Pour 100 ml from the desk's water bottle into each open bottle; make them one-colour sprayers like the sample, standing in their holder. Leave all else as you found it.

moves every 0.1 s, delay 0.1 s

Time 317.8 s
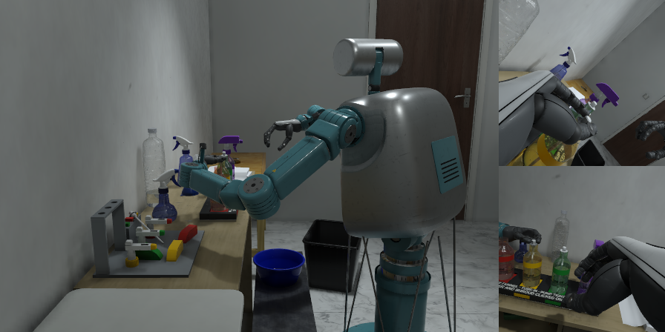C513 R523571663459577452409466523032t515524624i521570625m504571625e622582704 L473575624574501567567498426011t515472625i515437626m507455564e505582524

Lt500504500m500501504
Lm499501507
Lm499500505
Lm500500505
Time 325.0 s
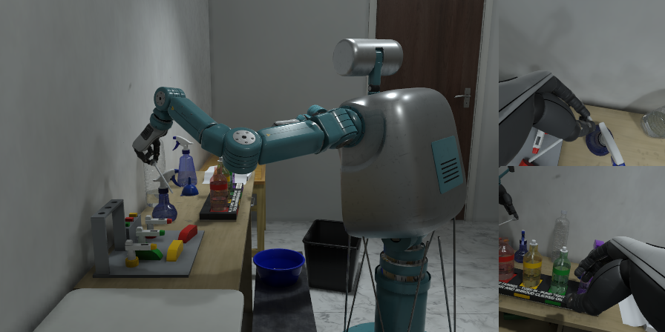C513 R523571663459577452409466523032t515524624i521570625m504571625e622582704 L427563585514573567583454533000t515464624i516443625m507455562e494551522

L536462534524527495500
L537463531526526496500
L539466528528525498500
L540468524530523500500
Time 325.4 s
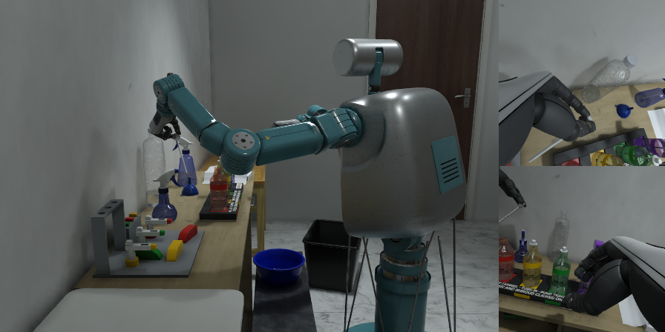C513 R523571663459577452409466523032t515524624i521570625m504571625e622582704 L444546599545545577584449482000t515464624i516443625m507455562e494553523

L541471519531521502500t502489497
L542473514531518504500
L540480505529515505500
L536489493526511504500
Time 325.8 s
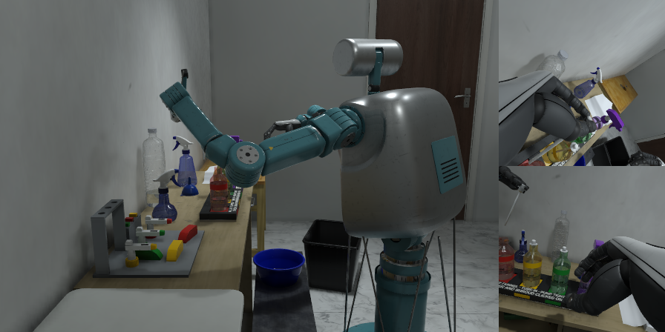C513 R523571663459577452409466523032t515524624i521570625m504571625e622582704 L462533605563516576576471442000t516464625i516443625m507455562e498563521

L528498484520508503500
L520503481514505502500
L512504486508503501500
L505503493
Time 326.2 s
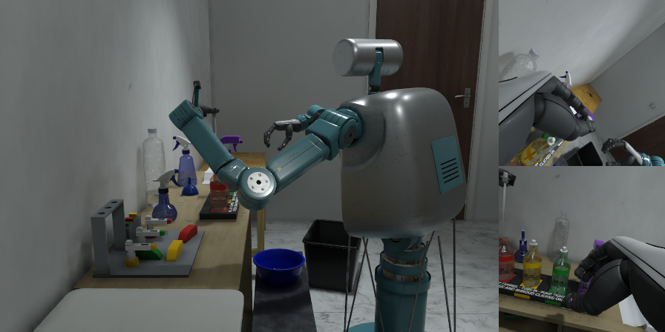C513 R523571663459577452409466523032t515524624i521570625m504571625e622582704 L471533599569503573572489432000t516464625i516443625m507455562e504578521

hold
hold
hold
L500506500502500501500
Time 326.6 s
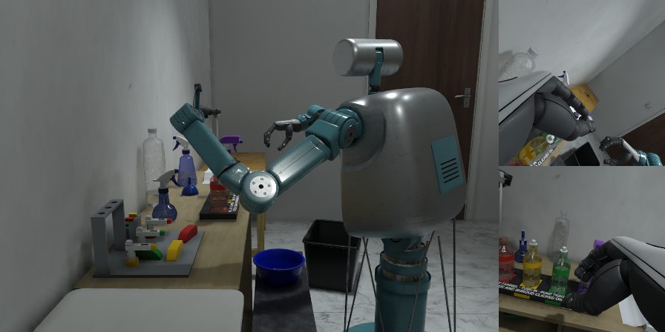C513 R523571663459577452409466523032t515524624i521570625m504571625e622582704 L472533598569502572572489431000t516464625i516443625m507455562e505578521

L500513500504500502500
L500521500504500502500
L500528500
L500537500
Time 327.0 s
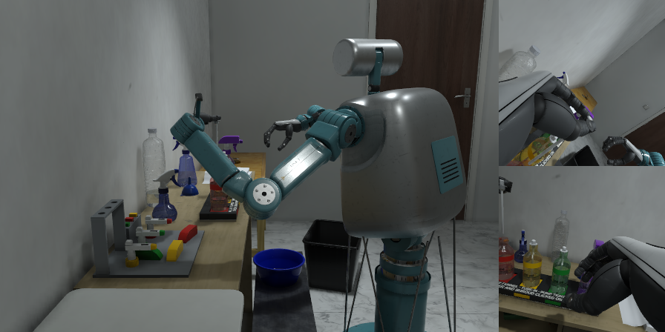C513 R523571663459577452409466523032t515524624i521570625m504571625e622582704 L472541598569501572572494431000t516464625i516443625m507455562e508585523

L500543500
L499546500
L500545500
L500541501
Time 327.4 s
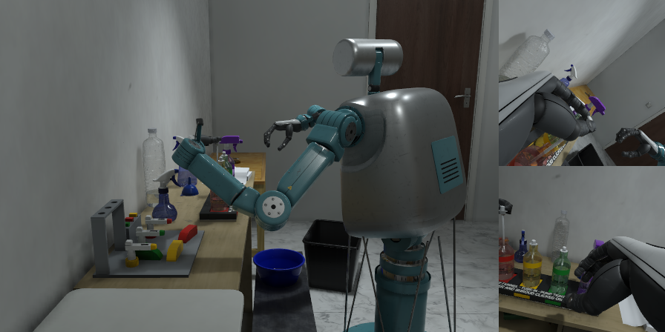C513 R523571663459577452409466523032t515524624i521570625m504571625e622582704 L472559598569500572572494431000t516464625i516443625m507455562e516594525

L500535501
L500527500
L500521499
L500517500
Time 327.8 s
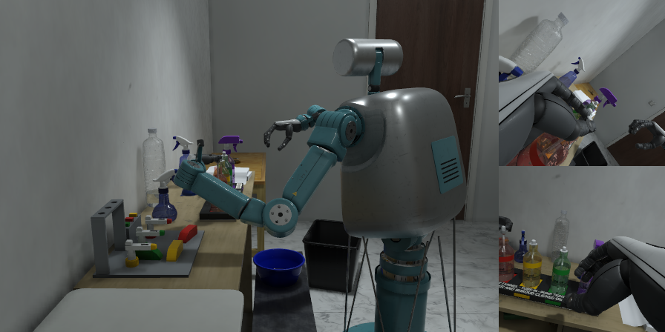C513 R523571663459577452409466523032t515524624i521570625m504571625e622582704 L472572598569501572572494431000t516464625i516443625m507455562e520598526

L500514500t502491497i501507498
L500508500t500497499i500502499
Lt500501500i500499500
Lt500502500i500499500
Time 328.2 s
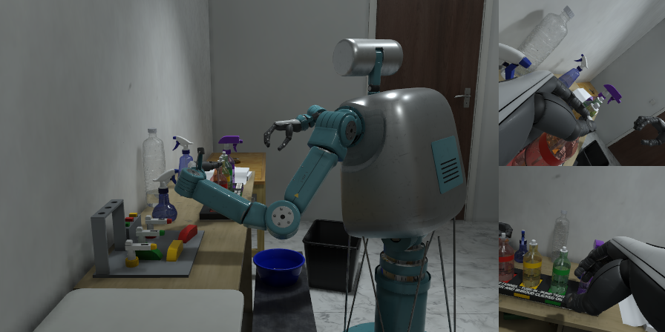C513 R523571663459577452409466523032t515524624i521570625m504571625e622582704 L472575598569501572572494431002t516465625i516442625m507455562e521599527

Lt500502500i500499500
Lt500502500i500498500
Lt500505500i500495500m500500502
Lt499509500i499491500
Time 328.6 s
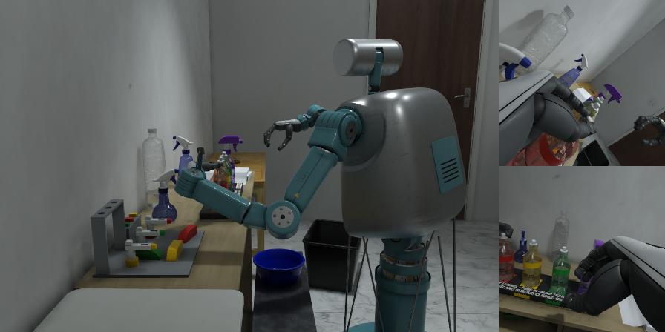C513 R523571663459577452409466523032t515524624i521570625m504571625e622582704 L472575598569501572572494431006t516468625i516439625m507455563e521599527

Li499492500m500500505
Lm500501508
hold
Li500499500m500499504
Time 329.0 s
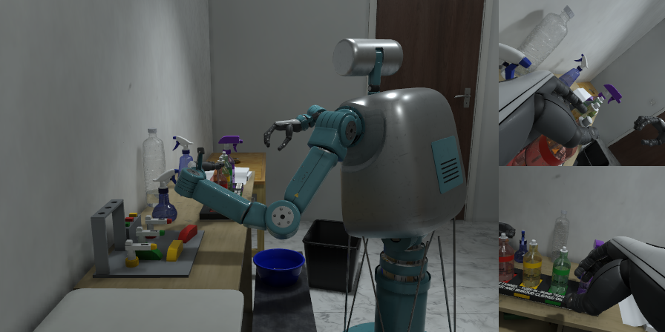C513 R523571663459577452409466523032t515524624i521570625m504571625e622582704 L472575598569501572572494431017t515476625i515431625m507456570e521599527

Lm500500502
Lm500500502
Lm500501503
hold
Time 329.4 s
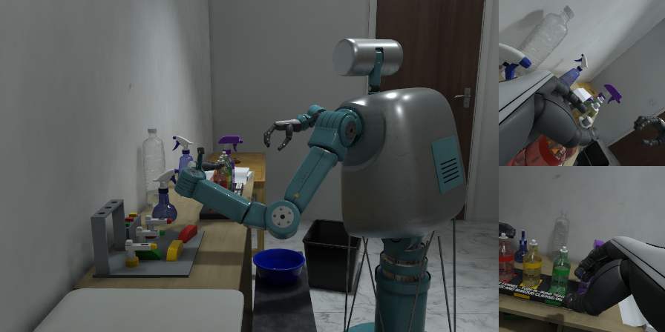C513 R523571663459577452409466523032t515524624i521570625m504571625e622582704 L472575598569501572572494431018t515476625i515431625m507456573e521599527

hold
L496496497
L493490493
L491481491
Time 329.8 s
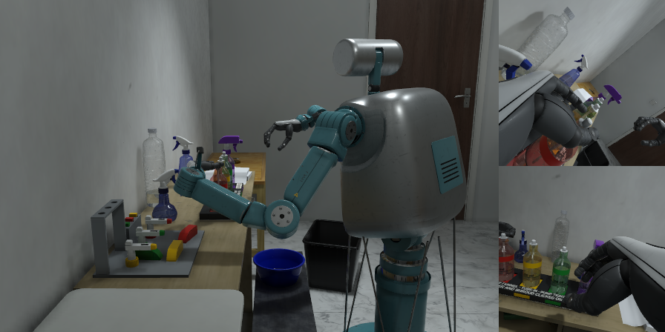C513 R523571663459577452409466523032t515524624i521570625m504571625e622582704 L470574597569501572572494431017t515476625i515431625m507457574e519598526

L492475491
L494477495
L498483498
L500491500
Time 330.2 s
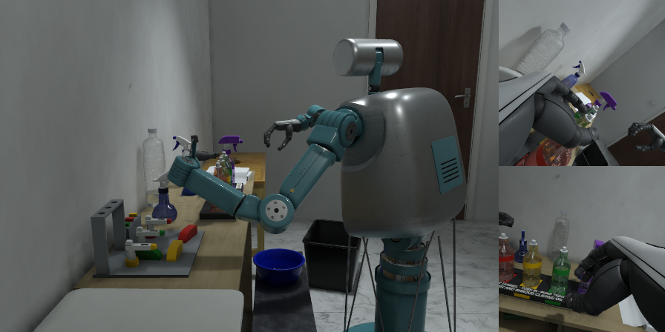C513 R523571663459577452409466523032t515524624i521570625m504571625e622582704 L468565595569501572572493431017t515476625i515431625m507457574e515594525

hold
hold
L500500500
hold
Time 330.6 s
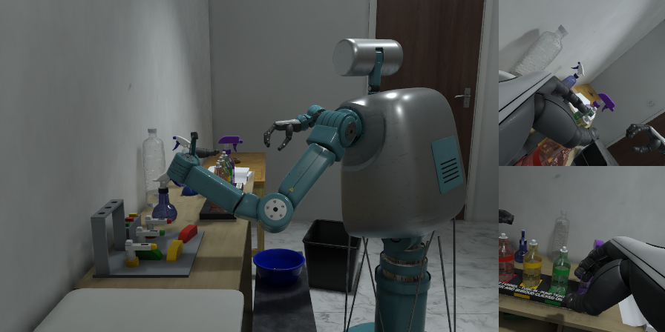C513 R523571663459577452409466523032t515524624i521570625m504571625e622582704 L468564595569501572572494431017t515476625i515431625m507457574e515594525

Lt500501500i500498501
Lt500508501i501489502m499499511
Lt500521501i502478501m498487533
Lt500530499i505473499m497463547
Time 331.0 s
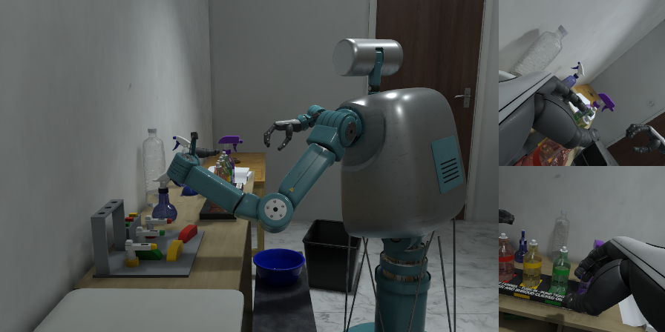C513 R523571663459577452409466523032t515524624i521570625m504571625e622582704 L468564594569501572572494431031t515484626i516419627m506456588e515594525

Lt501528497i507475497m498446537
Li506484497m502450518
Li504493498m503470503
Lm502487500
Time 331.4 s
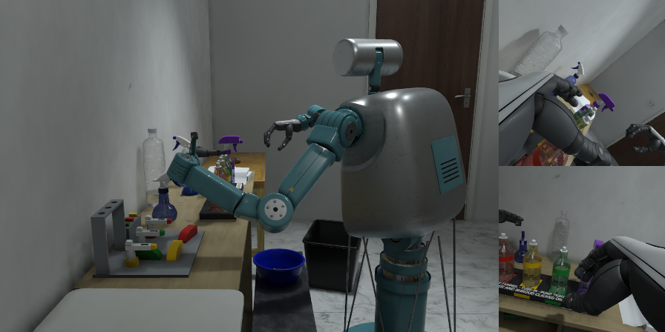C513 R523571663459577452409466523032t515524624i521570625m504571625e622582704 L468564594569501572572494431096t515511623i523395624m506398626e515594525

Lt500501500
Lm500498500
hold
hold
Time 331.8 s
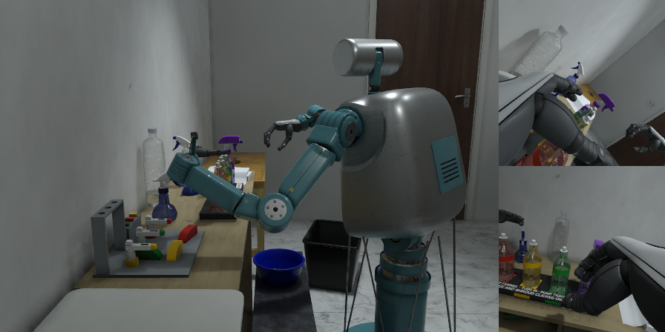C513 R523571663459577452409466523032t515524624i521570625m504571625e622582704 L468564594569501572572494431096t515512623i524394624m506394625e515594525

hold
hold
hold
hold
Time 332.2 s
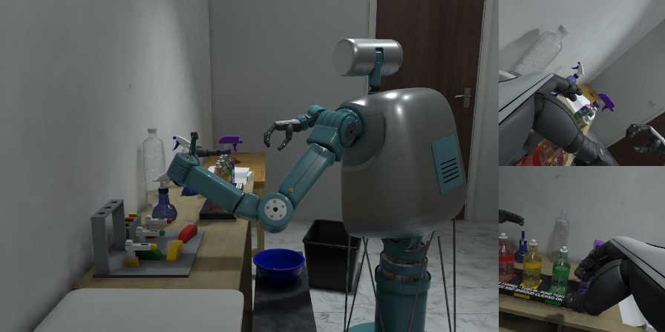C513 R523571663459577452409466523032t515524624i521570625m504571625e622582704 L468564594569501572572494431096t515512623i524394624m506394625e515594525

hold
hold
hold
hold
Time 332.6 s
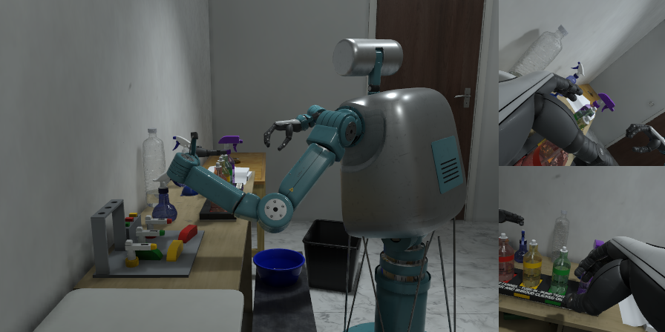C513 R523571663459577452409466523032t515524624i521570625m504571625e622582704 L468564594569501572572494431096t515512623i524394624m506394625e515594525

hold
hold
hold
hold
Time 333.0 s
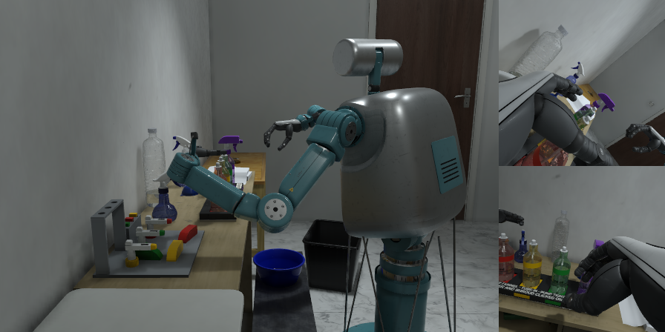C513 R523571663459577452409466523032t515524624i521570625m504571625e622582704 L468564594569501572572494431096t515512623i524394624m506394625e515594525

hold
hold
hold
hold
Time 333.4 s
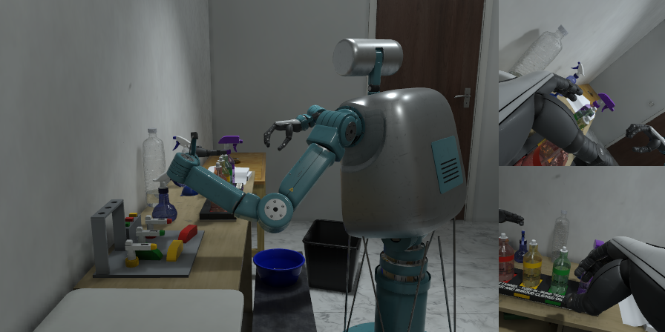C513 R523571663459577452409466523032t515524624i521570625m504571625e622582704 L468564594569501572572494431096t515512623i524394624m506394625e515594525

hold
hold
L497501498499499503500t500493501i500507501m500503500
L494502495498499508500t500487501i500512501m500508500
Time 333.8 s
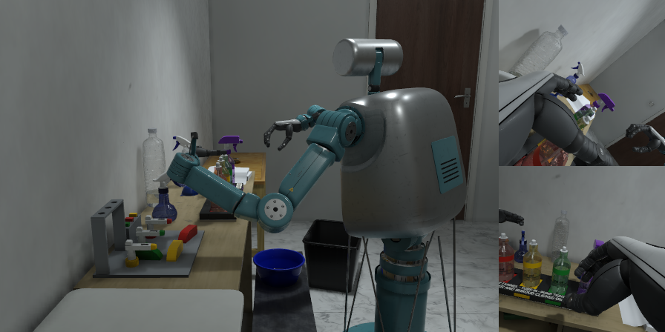C513 R523571663459577452409466523032t515524624i521570625m504571625e622582704 L468564594569502573573494431096t516511623i524396625m506394625e515593525

L490503491496498515500t500484501i500515501m500512500
L486505487494498521500t499487500i500513500m500512500
L481508481491499527500t499487500i500512500m500512500
L477510476489499531500t500486500i500512500m500512500
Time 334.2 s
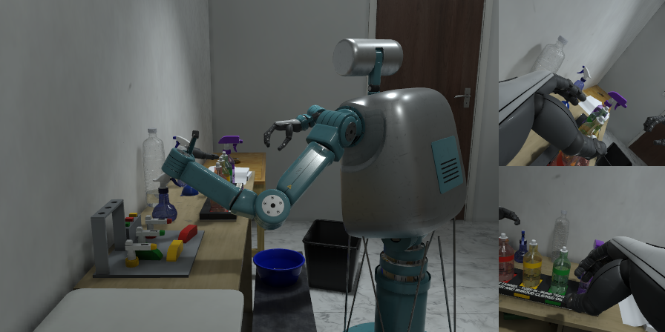C513 R523571663459577452409466523032t515524624i521570625m504571625e622582704 L462567589563528573573509433066t515493624i524414625m506409625e512589523

L475511472487501533500t500486500i500512500m500512500
L476512469486503534500t500494500i500510500m500512500
L476514466485505534500t500498500i500505500m500511500
L476516463484507533500t500498500i500503500m500505500
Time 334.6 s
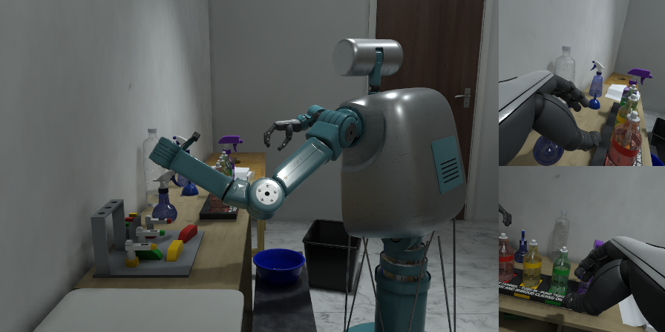C513 R523571663459577452409466523032t515524624i521570625m504571625e622582704 L451574575542567561562527426042t515482624i524426625m506424625e508580519

L476517460483509532500m500504500
L476519457483510531500t501500500m500501500
L477521455482512530500t500496499i500503499m500504499
L479521454481514529500t500499500i500501500m500501500
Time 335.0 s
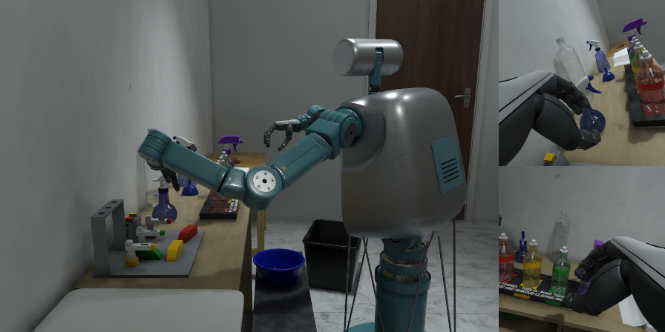C513 R523571663459577452409466523032t515524624i521570625m504571625e622582704 L441583556513592536538529412037t515480624i524428625m506427625e506572515

L480521453481516527500t500495500i500502500m500502500
L482520453481517525500t500500501i500499500m500499500
L485517458483516521500i500499500
L488513465485513517500t500502500
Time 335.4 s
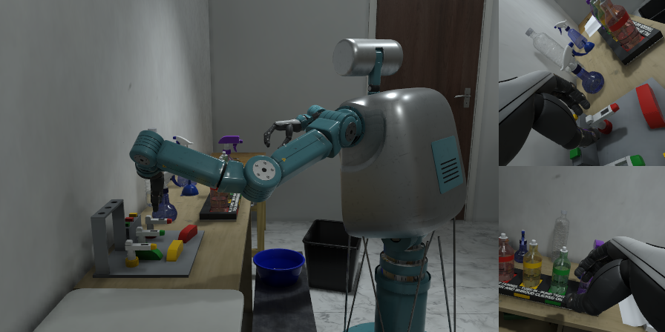C513 R523571663459577452409466523032t515524624i521570625m504571625e622582704 L433592536485598510508512401035t515478625i524429625m506428625e505566511

L492509475489510512500
L495506484493507507500
hold
L499501498
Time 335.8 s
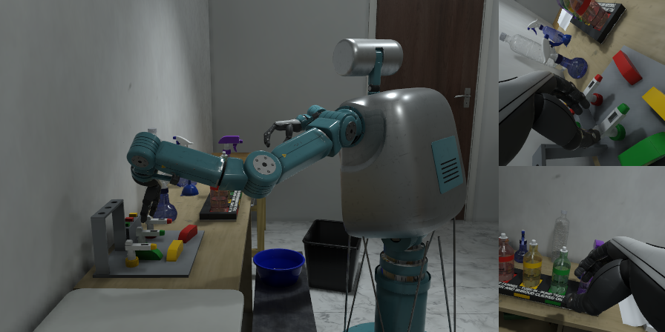C513 R523571663459577452409466523032t515524624i521570625m504571625e622582704 L430594528475597501497501400036t515479624i524428625m506428625e505564510

hold
hold
hold
L498506501499500501500
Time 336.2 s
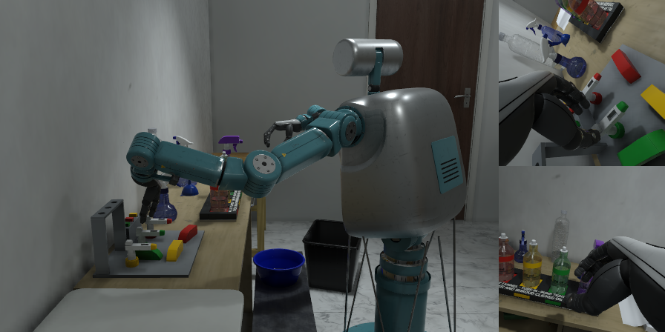C513 R523571663459577452409466523032t515524624i521570625m504571625e622582704 L430594528475597501497500400036t515479624i524428625m506428625e505563510

L497513500
L496518500
L496518500
L496515501
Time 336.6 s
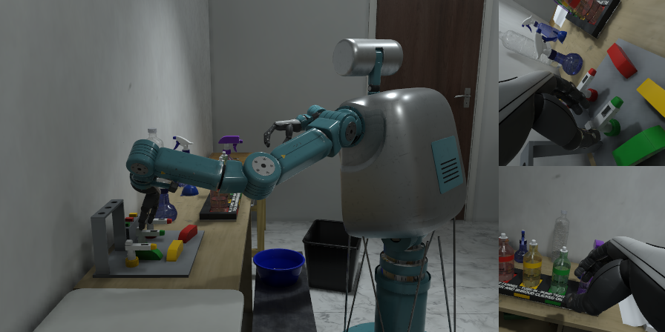C513 R523571663459577452409466523032t515524624i521570625m504571625e622582704 L428601528474597500497500400036t515479624i524428625m506428625e505565512

L497513500
L497511500
L497508500
L498505500
